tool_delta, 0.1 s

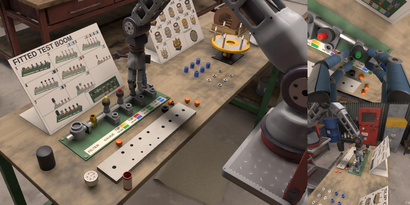R -45 680 1012, 0 100 0, 13 0 99, 38, tips 18 -28 147, 18 26 146, -18 24 146, -18 -24 146. Base. Camera 1576, 2 61 79, 100 -3 0

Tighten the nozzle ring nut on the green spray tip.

R503509500500500441499t500502500i500500500m500501500r500499500 B500500500
